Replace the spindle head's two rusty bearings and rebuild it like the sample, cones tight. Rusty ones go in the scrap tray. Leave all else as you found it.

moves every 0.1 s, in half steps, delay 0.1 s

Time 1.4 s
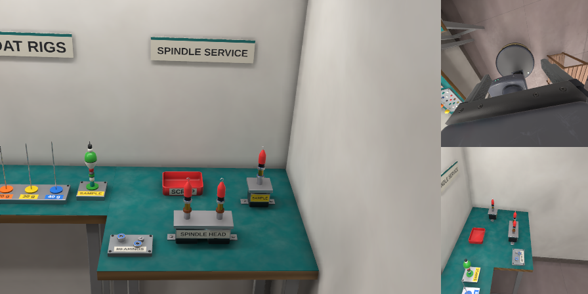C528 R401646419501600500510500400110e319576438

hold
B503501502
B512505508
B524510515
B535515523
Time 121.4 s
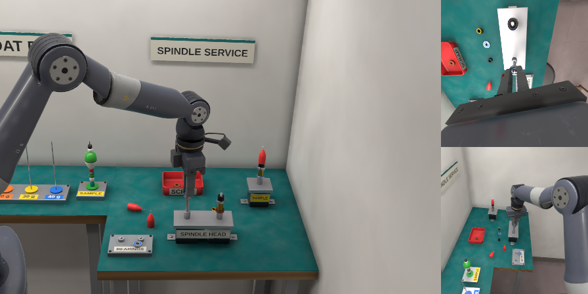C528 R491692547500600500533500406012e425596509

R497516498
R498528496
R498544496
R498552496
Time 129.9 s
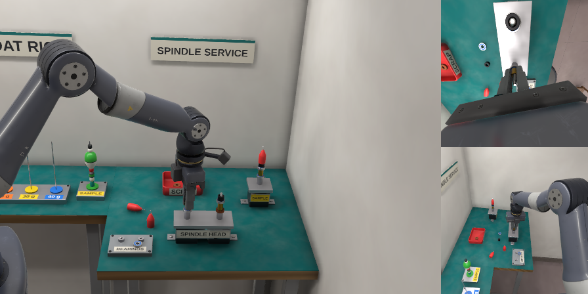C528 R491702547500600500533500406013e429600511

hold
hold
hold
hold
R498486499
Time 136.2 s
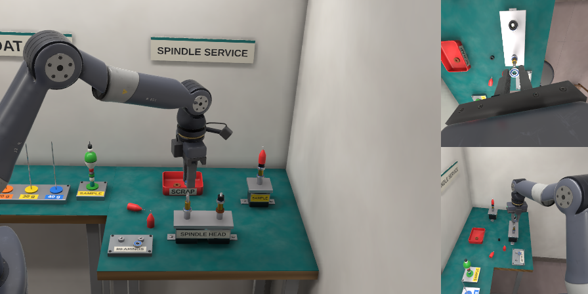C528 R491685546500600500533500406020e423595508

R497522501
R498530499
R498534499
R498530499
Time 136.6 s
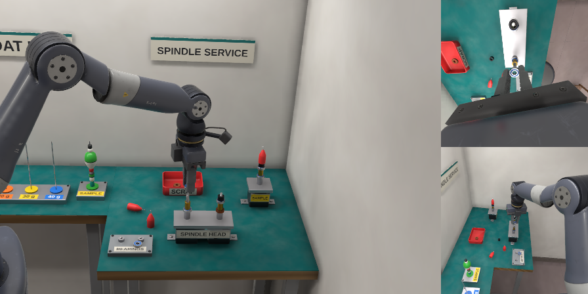C528 R491690547500600500533500406020e424596508

R498524499501502498500
R499516497
R499512497500500500510
R500508500500500500508
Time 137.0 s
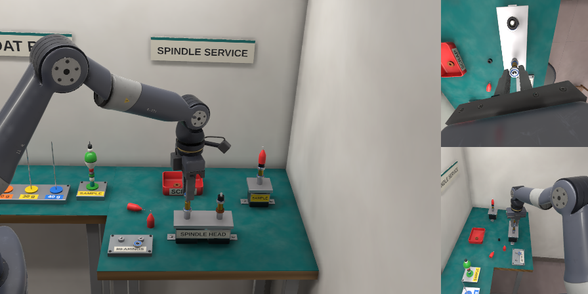C528 R491695547500600500532500405020e426597509

hold
hold
R498496496
R498488496
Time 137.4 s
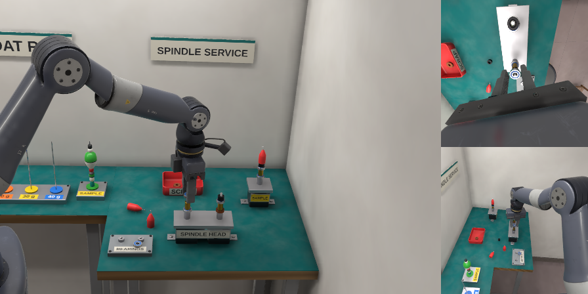C528 R491696547500600500532500405028e426597510

R497480498
R498480499
R498486499
hold
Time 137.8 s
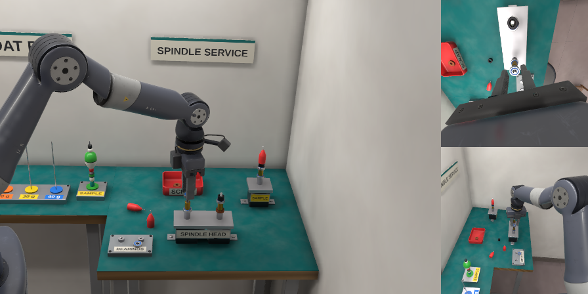C528 R490693547500600500532500405028e425596509

hold
R499498497500500500484
hold
hold
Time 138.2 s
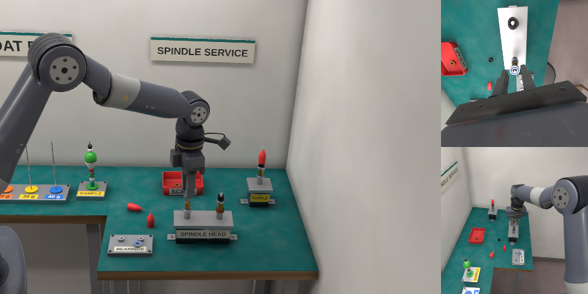C528 R490692547500600500532500405027e425596509

hold
R498502499
R498510499
R498522499
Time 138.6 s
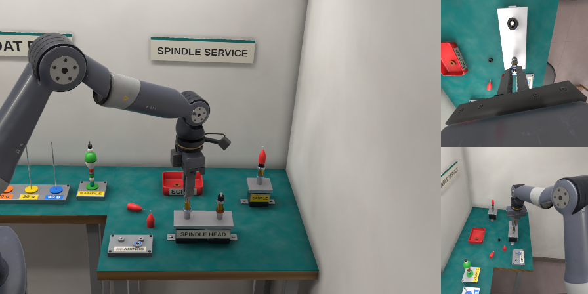C528 R490692547500600500532500405012e425596509

R498534499
R498546499
R498546499
R499536497
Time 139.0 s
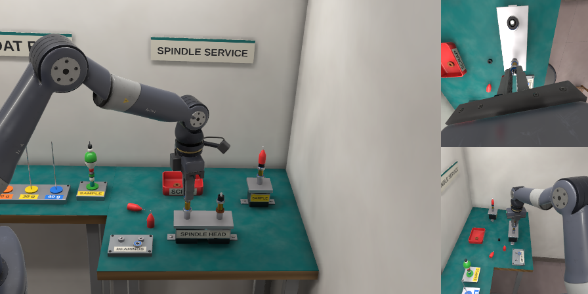C528 R490696547501600500532500405012e426597510

hold
hold
hold
R498518499
R498504499
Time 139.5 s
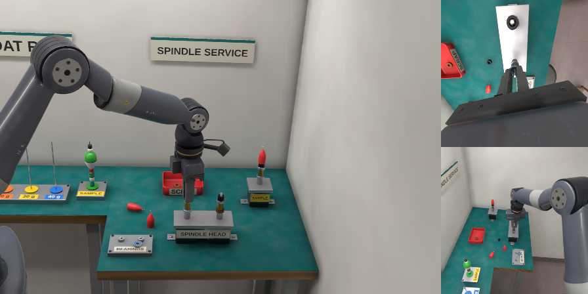C528 R490697547501600500532500405012e427598510

R498476499
R498448503500500500505
R490452527
R484478553500500500513
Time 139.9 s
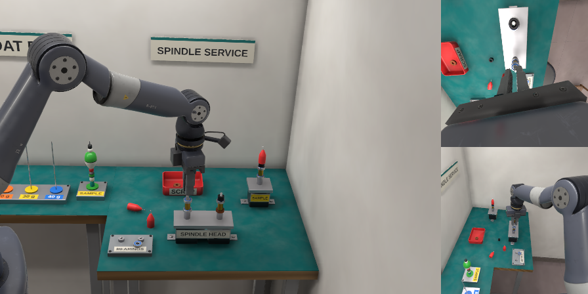C528 R490690548500600500532500405016e425596509

R479514569
R477540575500500500503
R478564566
R483576551
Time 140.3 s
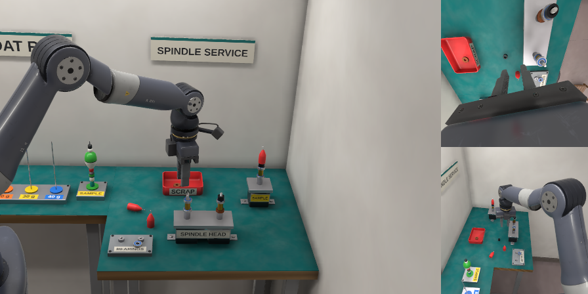C528 R486695563500600499532499405028e424599516

R490586531
R495586516
R495572504
R497552498
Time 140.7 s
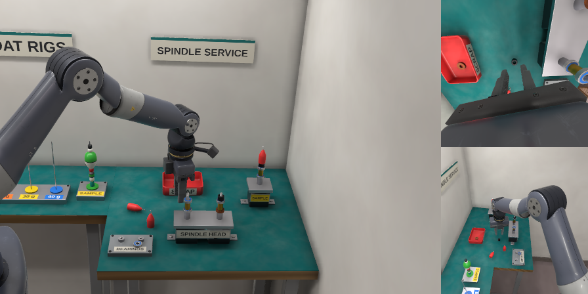C528 R484714570500600499532499405028e429608524

R499532497
R499518497
R499506497
hold
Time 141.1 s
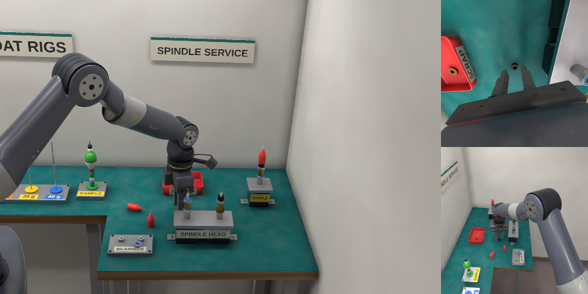C528 R484720570500600500532500405028e431612527

hold
hold
R499506497
R498516496502498501500
R498524496
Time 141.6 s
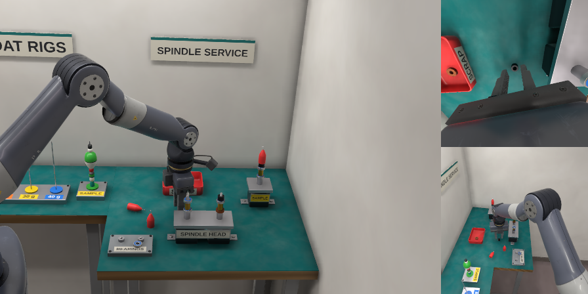C528 R484722570500600500532500405028e432612527

R499528497
R498522499
R498510499
hold
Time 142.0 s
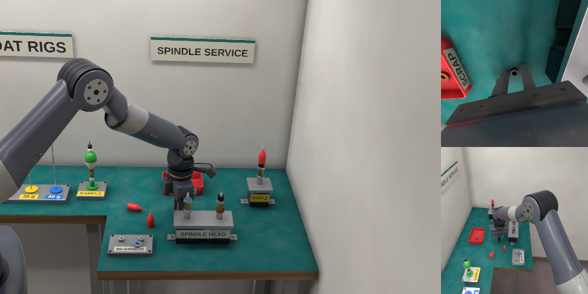C528 R484727570500600500533500406028e433615528

hold
R499498497500500500472
hold
hold
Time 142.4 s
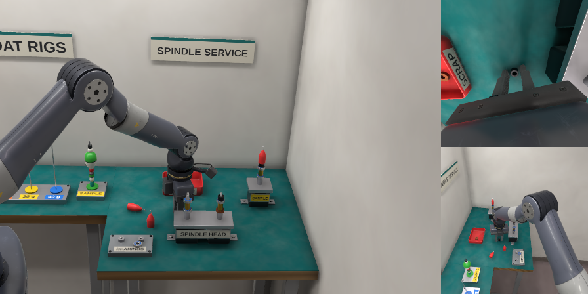C528 R484727570500600500533500406021e433615528

hold
hold
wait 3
R498494499
R498490499
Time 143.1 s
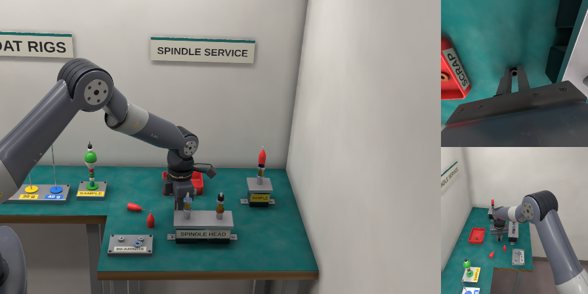C528 R484727570500600500533500406015e433615528

R499482497
R499470497
R499448497
R498426499
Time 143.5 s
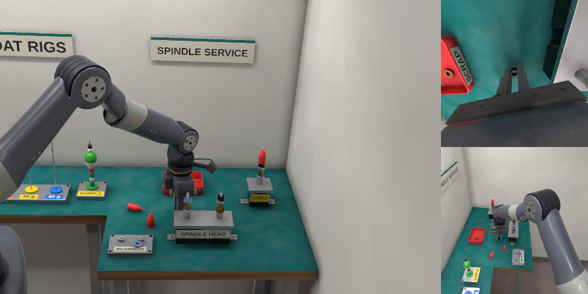C528 R484722570500600500533500406015e432613527

R501410498
R501404494
R503406483
R508410472
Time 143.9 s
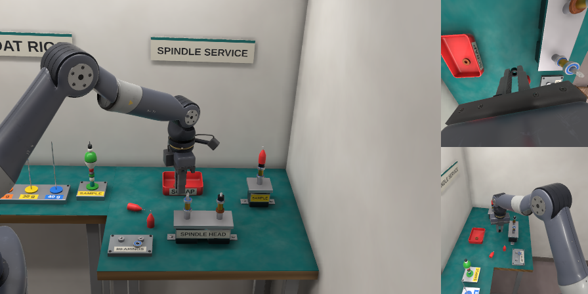C528 R484703569500600500533501406015e427605522

R514416455
R517428438
R519446427
R520464425
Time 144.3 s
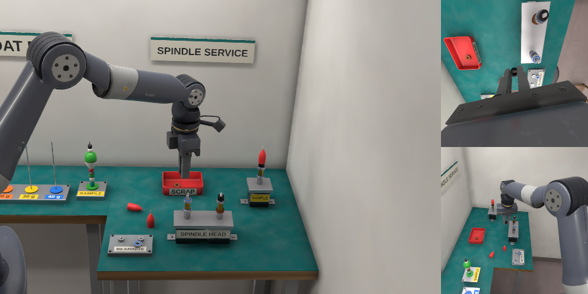C528 R487686558500600501533501406015e423597514

R517484438
R512502458
R505510480
R500510493
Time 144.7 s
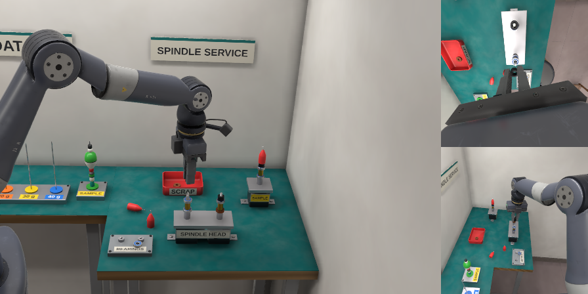C528 R491684547500600500533501406015e423594507

R498506499
R498502499
hold
hold
hold
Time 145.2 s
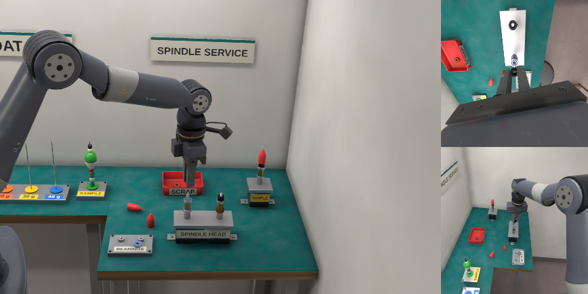C528 R491685546500600500533500406015e423594508

R498510499
R498524499
R498532499
R498534499
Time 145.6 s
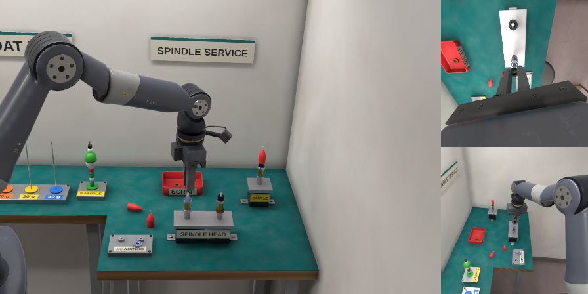C528 R491688547500600500533500406015e424595508

R498532499
R498528499
R498518496
R499510497
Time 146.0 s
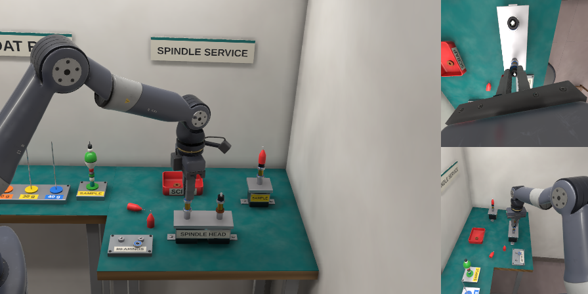C528 R490695547500600500533500406015e426597509

hold
R498500499501500498512
hold
R498500499500500500500
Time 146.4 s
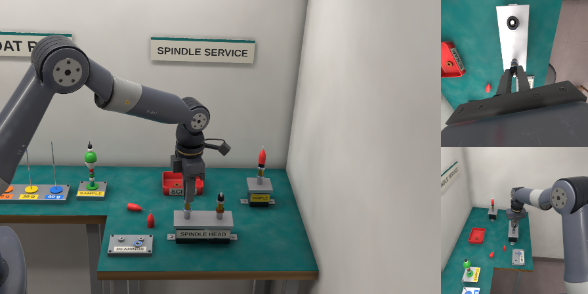C528 R490696547500600501533500406020e426597509

hold
hold
hold
R499490497
R499482497
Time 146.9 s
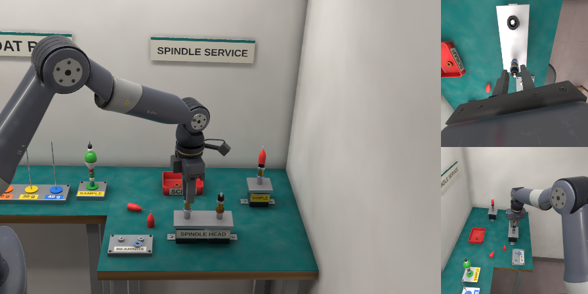C528 R490696547500600500533500406027e426597509

R499470497
R503460499
R522458499
R546464502
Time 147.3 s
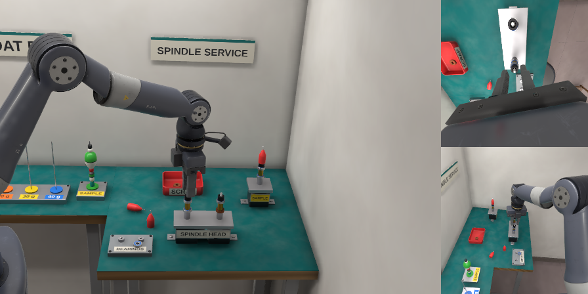C528 R491690547500600500533500406027e425596508

R566480503
R578496503
R569514502
R551528501
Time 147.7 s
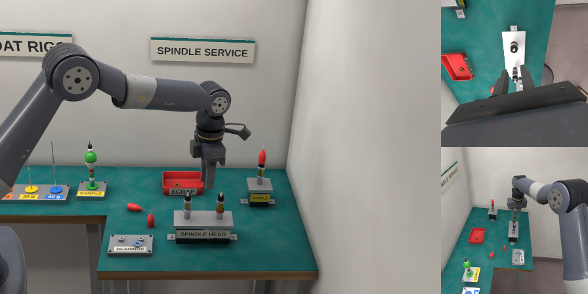C528 R504686547500600500533500406027e433603510

R528538501
R507542500
R498530499
R498514499
